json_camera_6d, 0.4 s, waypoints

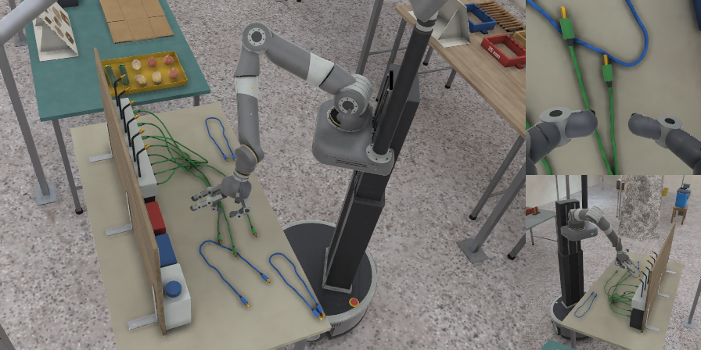R -142 147 1972, -34 80 50, -94 -27 -22, 29, tips 0 -27 158, 30 125 157, 0 24 160, -30 125 157. Base. Camera 2454, 9 -68 -73
{"arm": {"position": [-0.142, 0.147, 1.972], "rotation": [0.037, 0.541, -0.840, -0.938, -0.271, -0.216], "gripper": 0.029, "thumb": [0.000, -0.027, 0.158], "index": [0.030, 0.125, 0.157], "middle": [0.000, 0.024, 0.160], "ring": [-0.030, 0.125, 0.157]}, "base": [0.000, 0.000, 0.000]}

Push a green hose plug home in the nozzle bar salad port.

{"arm": {"position": [-0.160, 0.169, 1.986], "rotation": [0.180, 0.565, -0.805, -0.966, -0.055, -0.254], "gripper": 0.026, "thumb": [0.000, -0.028, 0.158], "index": [0.030, 0.125, 0.157], "middle": [0.000, 0.023, 0.160], "ring": [-0.030, 0.125, 0.158]}, "base": [0.000, 0.000, 0.000]}
